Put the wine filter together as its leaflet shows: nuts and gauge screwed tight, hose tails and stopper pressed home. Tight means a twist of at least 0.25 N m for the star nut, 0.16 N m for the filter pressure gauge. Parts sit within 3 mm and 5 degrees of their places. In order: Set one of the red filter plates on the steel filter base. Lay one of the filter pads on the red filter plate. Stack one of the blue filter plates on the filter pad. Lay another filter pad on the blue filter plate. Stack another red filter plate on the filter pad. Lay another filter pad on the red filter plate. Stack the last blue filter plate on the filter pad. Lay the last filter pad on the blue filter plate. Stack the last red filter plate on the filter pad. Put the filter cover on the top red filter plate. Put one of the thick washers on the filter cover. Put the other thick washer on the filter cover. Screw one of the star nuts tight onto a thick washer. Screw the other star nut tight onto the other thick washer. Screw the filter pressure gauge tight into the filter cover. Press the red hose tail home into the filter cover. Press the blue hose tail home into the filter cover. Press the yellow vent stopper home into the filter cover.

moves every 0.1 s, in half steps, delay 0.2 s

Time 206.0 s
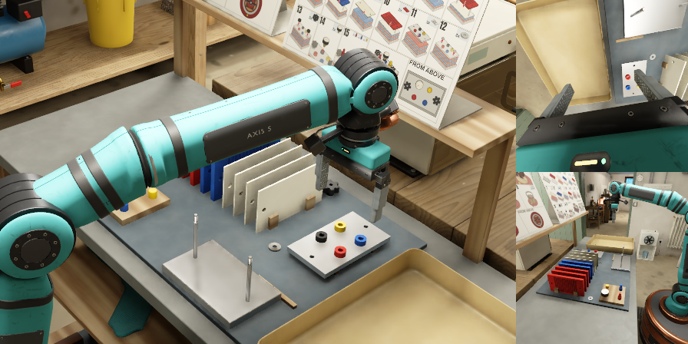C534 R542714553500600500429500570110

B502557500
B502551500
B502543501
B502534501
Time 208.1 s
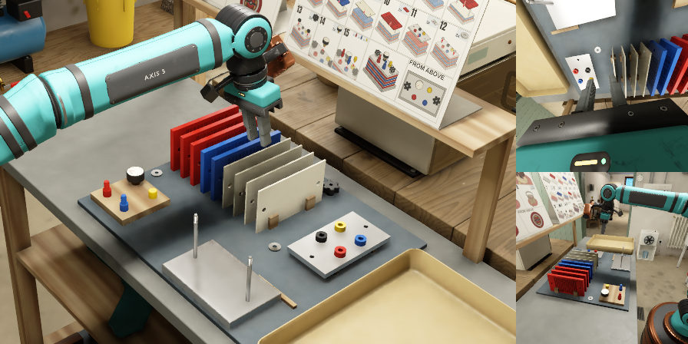C534 R507721611525597506433513573026

R450532636522500477500
R448532637524498479500
R448534637527498480500
R447538635527498482500
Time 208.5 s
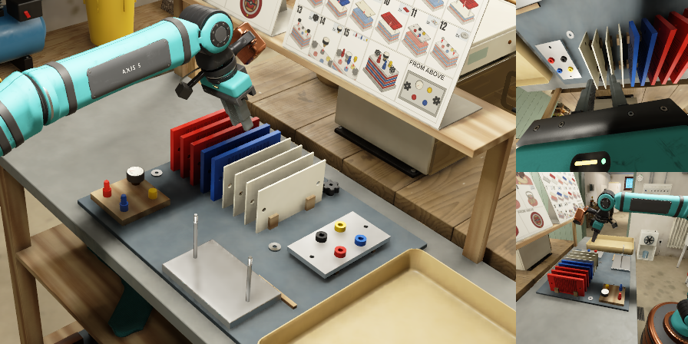C534 R499726631536592515435514574026

R449540633527498484500
R449544633526498487500
R451550632526496489500
R450556628527496491500
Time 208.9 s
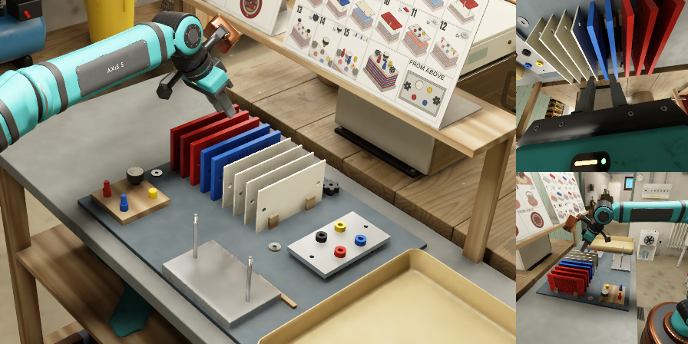C534 R491733654545585528435510576026

R454562615523496493500
R460566596518496496500
R472558565512496500500
R485540536506498501500
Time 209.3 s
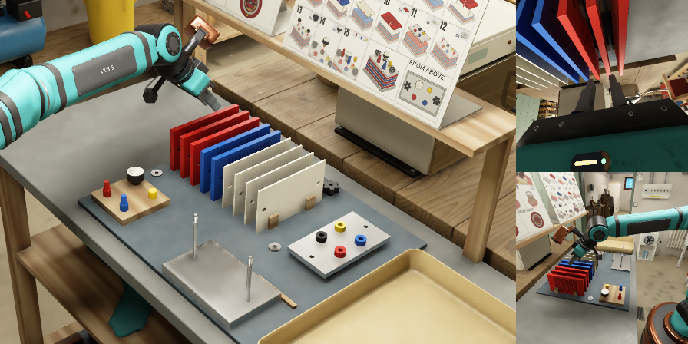C534 R482743675549578540434503575026

R493524514
R498512502500500502500
hold
hold
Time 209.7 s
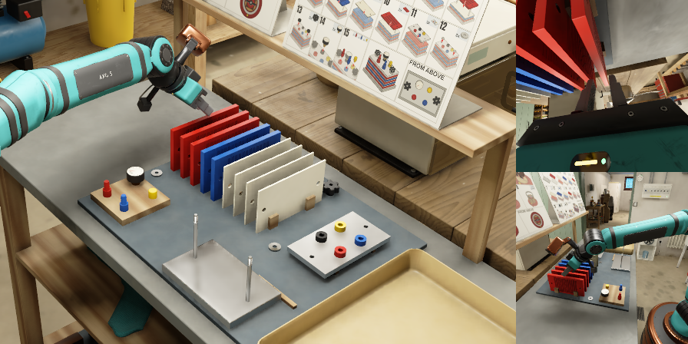C534 R480750682548576543433500575026

R500496498
hold
hold
hold
hold
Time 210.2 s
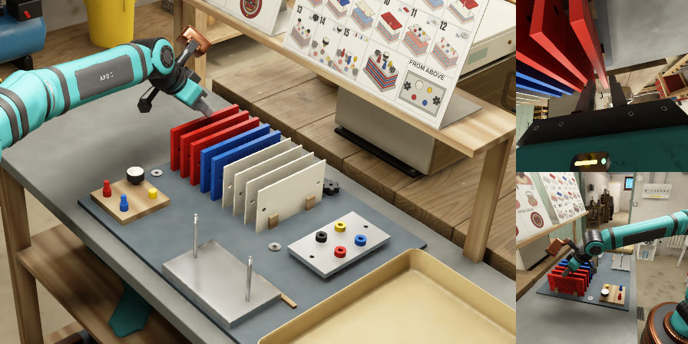C534 R480750682548577543433500575026

hold
R499494496
R499494494
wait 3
R502514498
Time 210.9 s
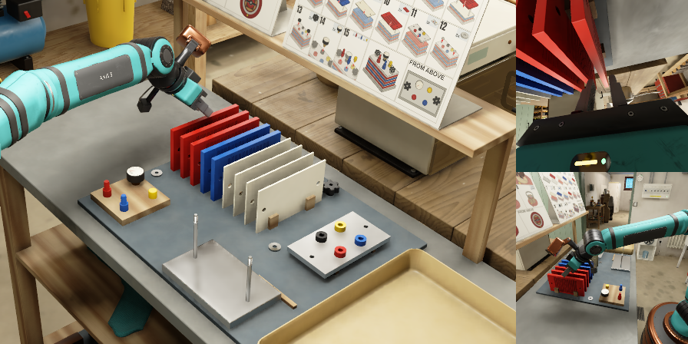C534 R480750681548577543433500575026

R502528498
R502540498
R500540498500498500500
R500530498
hold
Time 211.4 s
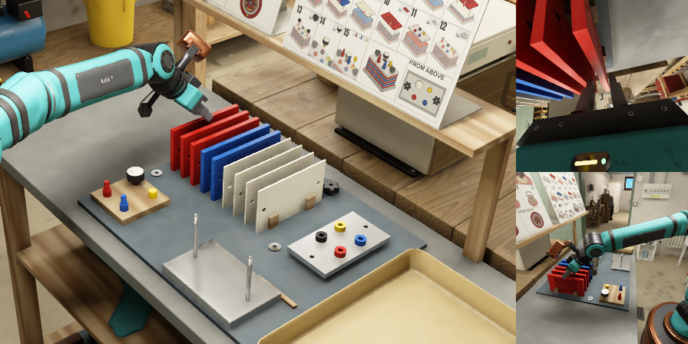C534 R480755681548577543433500575026

R500504498
R500500498500500500474
hold
hold
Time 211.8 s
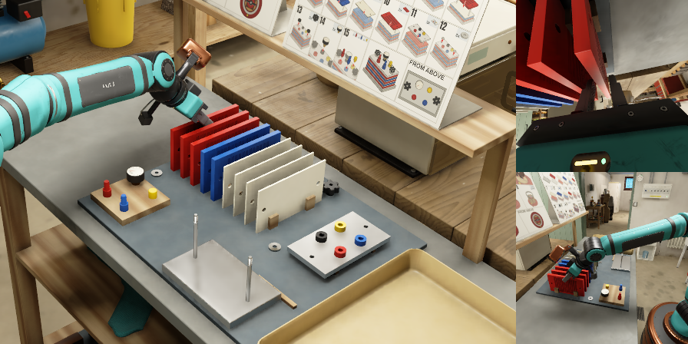C534 R480758681548577543433500574015

hold
R500494498
R500478498
R500454498
R499414496
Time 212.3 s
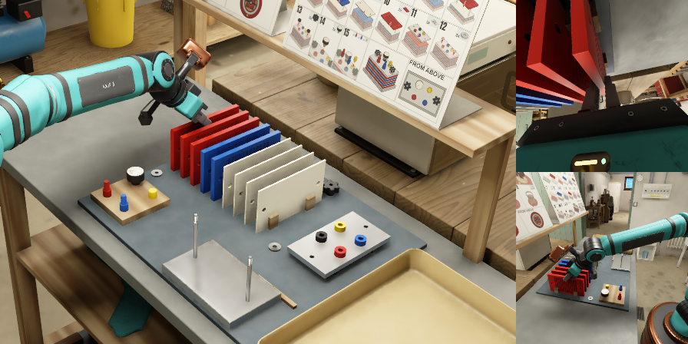C534 R480757682547577543433500574012

R499378496
R499358496
R499356494500500498500
R502372481500498492500
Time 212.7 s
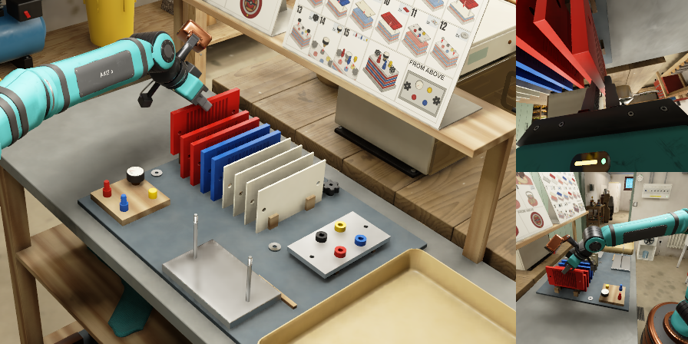C534 R480738681547577543433500574012

R505390462498494482500
R510410429499486464500
R513428400500478447500
R514448377501470434500
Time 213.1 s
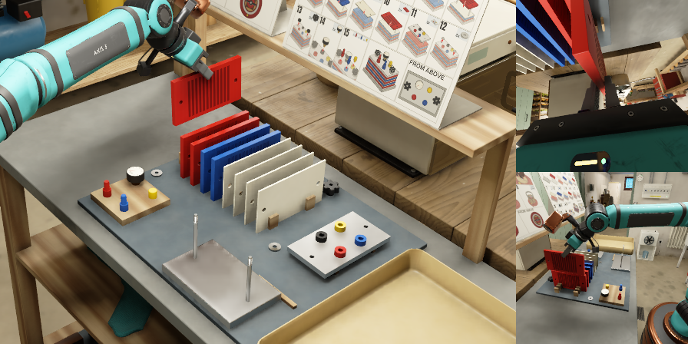C534 R481722676553573544431507572012

R515466369502466428500
R514482367500462427500
R510492367496462427500
R508500364492462428500
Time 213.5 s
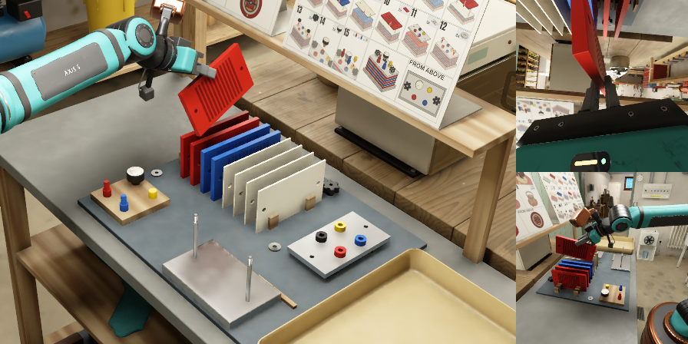C534 R484715655568547557427535558012

R505506362490462429500
R503512361488464429500
R505516360488468429500
R504520365487470433500
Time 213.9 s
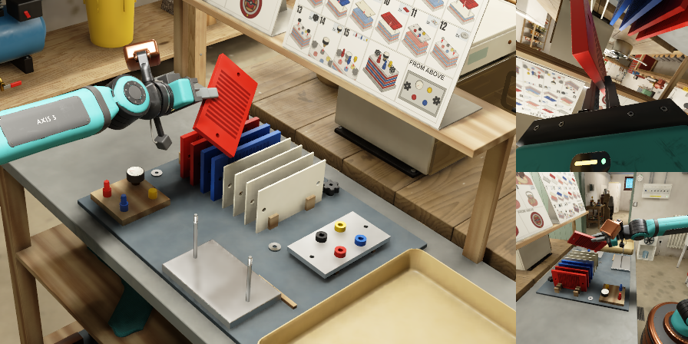C534 R486716633567521571438567540012

R504522369486474438500
R502526375482476442500
R501530382482476449500
R502530385483476454500
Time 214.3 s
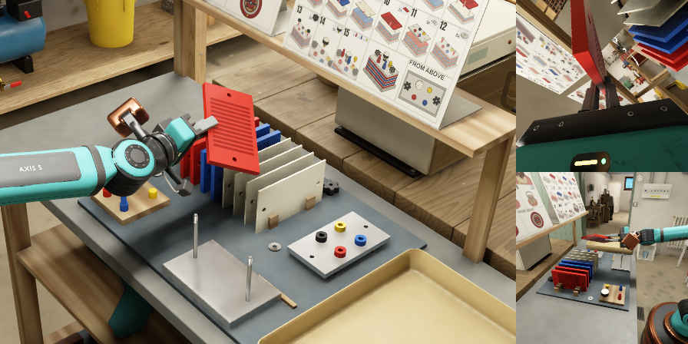C534 R487720610558503581462589524012

R502534387482476459500
R502538389482476463500
R502542387483474467500
R504546387486470470500
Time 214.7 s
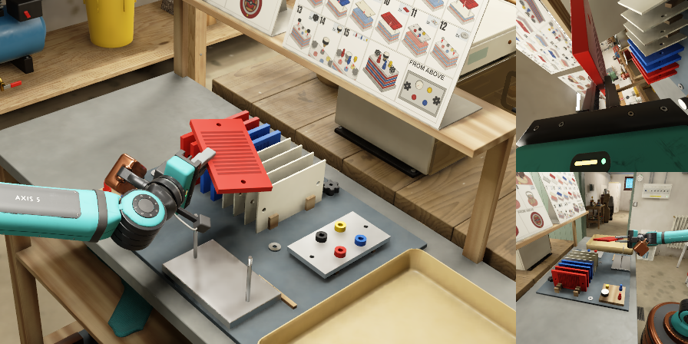C534 R487726591546498589484598510012

R504552385487468474500
R502564387492464481500
R501570392496464489500
R500564418499470496500
